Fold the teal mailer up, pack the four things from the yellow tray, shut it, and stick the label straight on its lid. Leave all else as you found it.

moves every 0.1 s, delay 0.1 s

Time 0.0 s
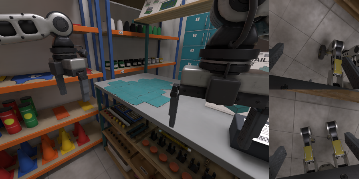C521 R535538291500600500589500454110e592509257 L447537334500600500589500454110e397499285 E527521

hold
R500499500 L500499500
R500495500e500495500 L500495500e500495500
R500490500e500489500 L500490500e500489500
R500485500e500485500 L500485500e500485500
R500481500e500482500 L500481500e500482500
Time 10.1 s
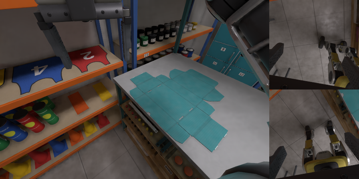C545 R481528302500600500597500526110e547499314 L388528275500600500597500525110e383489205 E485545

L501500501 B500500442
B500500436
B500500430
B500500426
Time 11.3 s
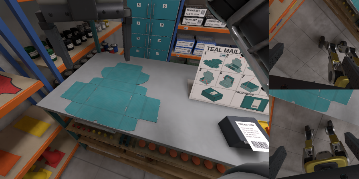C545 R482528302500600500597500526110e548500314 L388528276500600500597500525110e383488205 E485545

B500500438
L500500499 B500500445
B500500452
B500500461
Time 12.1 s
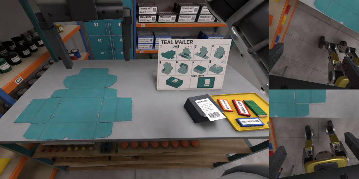C545 R482528302500600500597500526110e547499314 L388528275500600500597500525110e383489205 E485545

hold
hold
hold
hold
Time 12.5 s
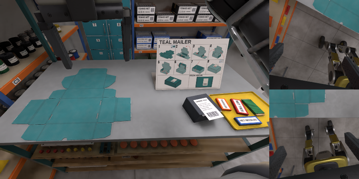C545 R481528302500600500597500526110e547499314 L387528275500600500597500525110e383489205 E485545

R481508474483514506460e499502501 L503520505503494488460
R461514449466529512460e496514505 L505541509505488476460
R454508443459535510460e493526508 L504549511506486471460
R458498448457536505469e492534509 L504547513507486472466
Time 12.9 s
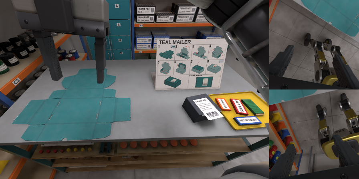C545 R471532288486595471599514496068e547502315 L389539278523597506591477536065e379498204 E485545

R463488455456535500500 L505545513507489476500
R465482464455534496500 L502545514506492481500
R468479475458531492500 L497546515505497490500e498546505
R471479484461527490500 L493547515504501498500e501527504
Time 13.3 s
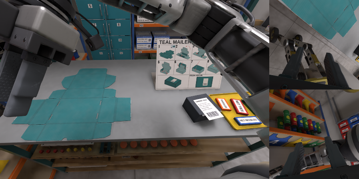C545 R455526270461563433582491444040e544515318 L390559284552583520571445544040e373528203 E485545

R472479491461526489500 L489550516505506507500e502533512
R469479498458527486500 L484557521505512516500e503540523
R468480507455527484500 L481562524504515522500
R469483515454526482500 L479562525505516525500
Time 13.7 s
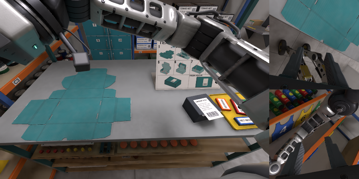C545 R442517267440528425550440438040e543522319 L384582292542589520583454531040e374543209 E485545

R470488521453525481500 L478562525505517526500
R471494527453524481500 L477562525505517526500
R474502533454523480500 L481547519504513520500
R476509537454523480500 L490522508503506510500
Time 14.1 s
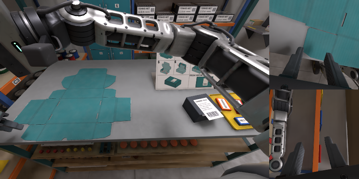C545 R429513277419500442510402485040e544527319 L376609302513597519599486505040e377556219 E485545

R483510529464518485500
R493506514483509493500 L499500499500500501500
R498502504496502498500
hold
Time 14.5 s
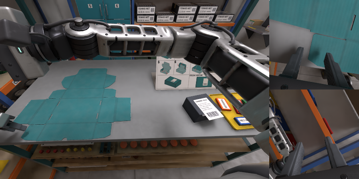C545 R423516287408495461494404527040e545526319 L374612304508597521600491502040e378558221 E485545

hold
R494513517481509492500
R488527534461519484500
R489538541454523481500
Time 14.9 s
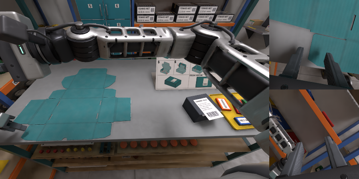C545 R421520292405497471489412546040e545526320 L374612304508597521600491502040e378558221 E485545

R494545540453524481500
R500553537454525481500
R506559533455526481500
R514565527457528481500
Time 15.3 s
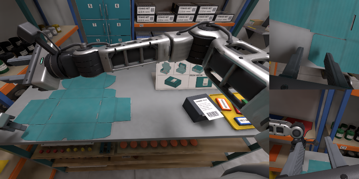C545 R419541309401516504498467594040e544526319 L374612304508597521600491502040e378558221 E485545

R521569522458529480500
R528571515460531480500
R534571509462532479500e499517499
R541569501465533479500e500515499
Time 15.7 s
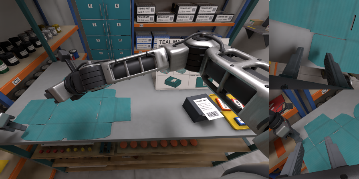C545 R430571317419553524541522589040e544531319 L374612304508597521600491502040e378558221 E485545

R547565495469534478500e499516498
R553560488472534477500e500515498
R557554482475533475500
R562548477478533473500
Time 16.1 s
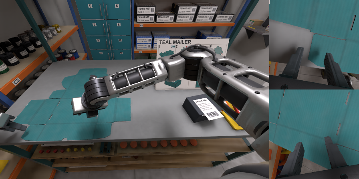C545 R451599314456586524585532541040e544538319 L374612304508597521600491502040e378558221 E485545

R560538476482531474500
R538521484490519483500
R513507495
R501501500500501499500
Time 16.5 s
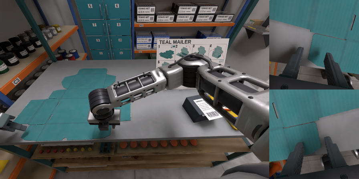C545 R471612306491599514600509503040e545545317 L374612304508597521600491502040e378558221 E485545

R499500501500500500500
R499501500 L500501500
R498508500 L501509500
R497517501e495506498 L502518500
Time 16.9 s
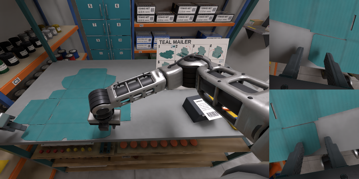C545 R471613306491599514600509502040e544545317 L374613304508597521600491502040e378559221 E485545

R496521501e494508497 L503522501
R496519501e494510496 L502520500
R498512500e498505498 L502511500
R499504500e499502499 L501506500
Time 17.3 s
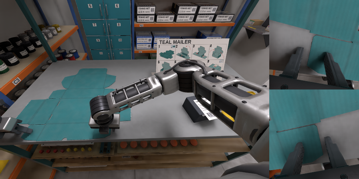C545 R469621307491599514600508502040e542549316 L375620304508597521600491502040e380562221 E485545

hold
hold
R496503500 L504505500
R493502500 L507504500
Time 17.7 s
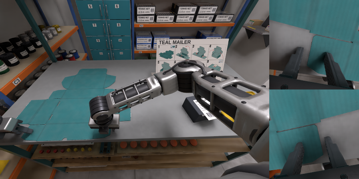C545 R469621307492599514600508503040e541549316 L374620304507597521600492503040e380562221 E485545

R490501500 L510503500
R492500500 L513502500500500498500
R504499504500499502500 L518501500500499498500
R516499508501497501500 L525500499500497498500
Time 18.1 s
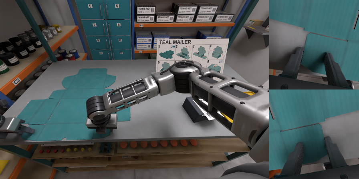C545 R468621306492599514600508503040e540549316 L378620304506598521600493503041e380562221 E485545

R527499511502496501500 L534500499500496498500
R532498513502495502500 L540500499500496498500
R536499515502494502500e540490504 L545501498500495498500
R539499516502494501500e542487502 L548500498500494498500
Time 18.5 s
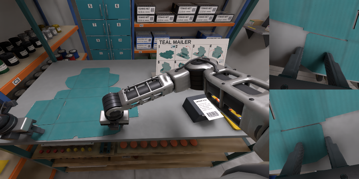C545 R480620311490598515599508509041e551547317 L391620303505598521599493509041e381564220 E485545

R541499517502494501500 L550500499500494498500
R540499517501494501500 L549500499500495499500
R537499515501494501500 L547500499500495499500
R533499514502495501500 L543500499500495498500
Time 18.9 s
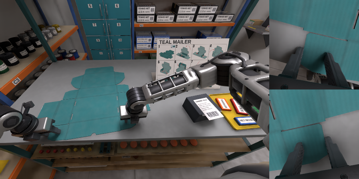C545 R498620319489598517598508518041e570543316 L410620302503598522598493518041e384569222 E485545

R528499512502496501500 L537500500501496498500
R521499509501496501500e522492493 L530500500501497498500
R511499505 L518500500
L509500500
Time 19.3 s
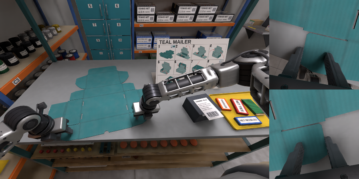C545 R510620324488598518597508524041e583539313 L423620302502597522597493524041e389575225 E485545

hold
hold
R495499498 L504501502
R493499498
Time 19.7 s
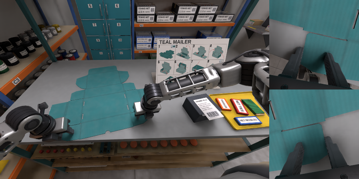C545 R510620324488598518597507524041e584539313 L423620302502598522597493524041e390575226 E485545

R493496498 L504498502
R493492498 L505494502
R493487498 L506488502
R492484497 L508485502
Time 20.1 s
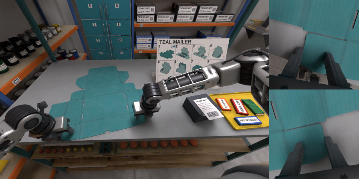C545 R510618323489598518597506523041e583539313 L423618302501598522597493524041e390575226 E485545

R491484497 L509484502
R490484497 L511485503
R488484497 L512485503
R491486498499500504500 L509487502501501497500
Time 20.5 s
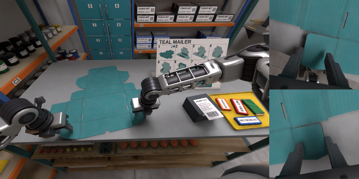C545 R508612323489598519597507524041e583536314 L425612303501598522597494524041e389574229 E485545

R504495501498500508500 L497496499501501492500
R516506504497500512500e536501482 L484507496503500487500
R516519503497500512500e531507482 L484519496503500488500
R507526501498500511500e518512487 L493526498503500490500
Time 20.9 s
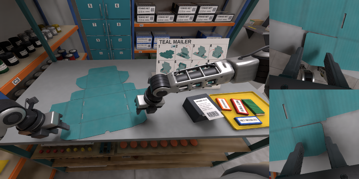C545 R511611324477596516595519523040e590535310 L422612302513596524595481523040e387572225 E485545

R498519500498500509500e510511492 L502519501503500491500
R492505499498500509500e506506495 L507505502503500491500
R491492498498500510500 L509492502502500490500
R492485497497500511500 L508484502502500490500
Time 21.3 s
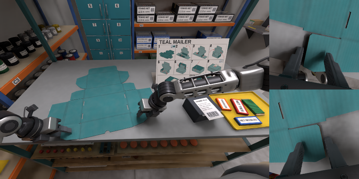C545 R510617323464592513592533522040e595539306 L423617302527592528592467522040e387573218 E485545

R490481497497500511500 L509481503503500490500
R488480497498500509500 L512481503503500490500
R485481497498500507500 L515481503502500492500
R482481496499500505500 L518481504501500495500
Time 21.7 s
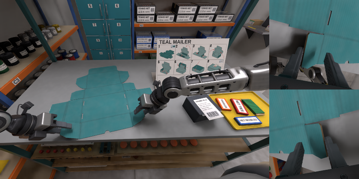C545 R506609322451587510586546521040e599538303 L427609303540586531586453521040e386572217 E485545

R478483495499500503500 L522484506
R475487494 L525487507500500499500
R472493493e477500515 L528492507
R472497493e477502514 L528497507
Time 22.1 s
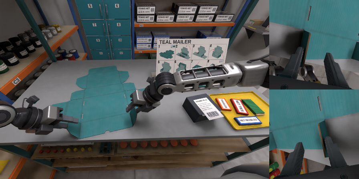C545 R496603320448585508584550520040e595537307 L437603306542585532584450521040e388574222 E485545

R482499495e485501509 L518499504
hold
hold
L500500500
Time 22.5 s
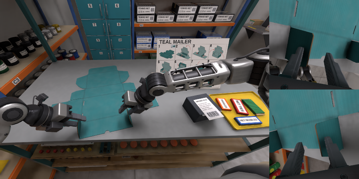C545 R489602318448585508584550520040e588537311 L443602307542585532584450521040e391577227 E485545

hold
R498501500 L502502501
R488506497 L512506503
R478512495 L522511506
R475518494 L525518506
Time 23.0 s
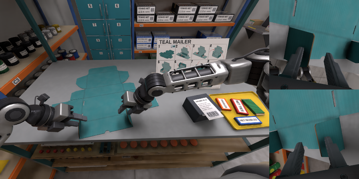C545 R487603318448585508584550520040e586538312 L445603308543585532584450521040e392578228 E485545

R479522495 L521522505
R485525496 L515525503
R491524497 L509524502
R496517498 L504517501
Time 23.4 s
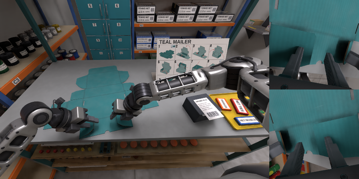C545 R479611316448585508584550520040e576546314 L454611310543585532584450521040e399583230 E485545

R499508499 L502509500
R499507499
R499505499 L502506500
R502491500e504492501 L499492500
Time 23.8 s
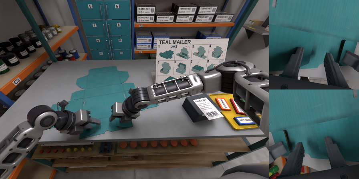C545 R477615316448585509584550520040e575548314 L455615310542585532584450520039e399584230 E485545

R507474501e509480502 L494475498499500500500
R518460505501500497500 L482461496500500503500
R527459506502500493500 L473459493499500506500
R522466507502500492500 L477466496498500508500
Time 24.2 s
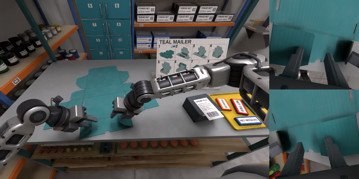C545 R481606316450586509585548520040e579540314 L452606309540586531585452521040e396581232 E485545

R514476510502500492500 L483476502498500508500
R511488528503500492500 L478488520498500508500
R510496548504500492500 L469497538499500508500
R509502558503500493500 L465503547500499508500
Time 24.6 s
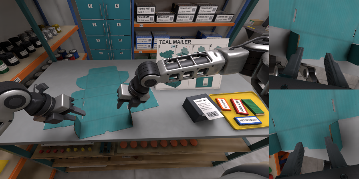C545 R489595323460591513590537522040e582532315 L442595312530591529590463522040e392574239 E485545

R509506560503501493500e487496505 L463506549500499508500
R510512559504501493500e482500506 L463512548500500508500
R510518559504500493500e477505507 L464518548500500509500
R510523558503500492500 L464522547500500509500
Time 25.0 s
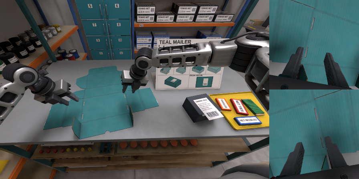C545 R493598349470594517594526523040e576531316 L426598332519594529594474523040e395570251 E485545

R510524556503500492500 L465524546500500509500
R509522551503500493500 L467522543500499508500
R509521548503501493500 L470520539500499508500
R506516536503501495500 L478515529500500506500
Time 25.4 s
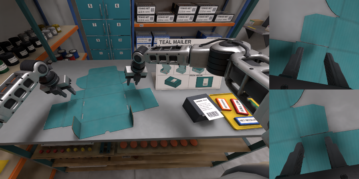C545 R497607373481596521596514524040e563536319 L411607352507596527596486524040e402564265 E485545

R502508516 L489508514
R501501503501500499500
hold
hold
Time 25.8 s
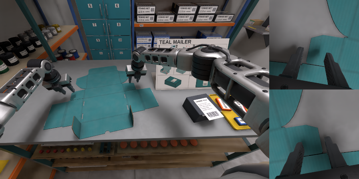C545 R499611382486596523597509524040e555539319 L406611359503596527597491523040e408559273 E485545

hold
R499510500 L500509500
R498519499 L501518500
R497522499 L502522501
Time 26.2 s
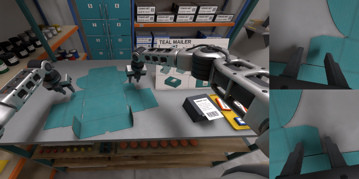C545 R499613382486596523597509523040e554540319 L405612359502596527597491524040e408560272 E485545

R497520500 L502519502
R495512499 L504511501
R493504498 L507504502
R490502497 L510502503
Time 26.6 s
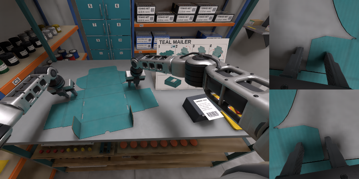C545 R498620382486596523597509523040e550545318 L406620360502596527597491524040e411562273 E485545

R490501497e494497500 L512502503
R493501498
R494500498 L506501501
R494497498 L506498501500501499500
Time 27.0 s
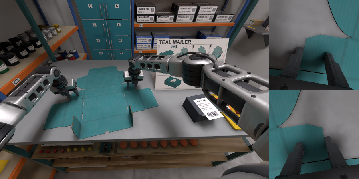C545 R496620382487596523597507523041e548544318 L408620360501596527597492524041e412562274 E485545

R494494498 L506495501
R493488498 L506489502
R492484498 L507484503
R490483498 L509483503
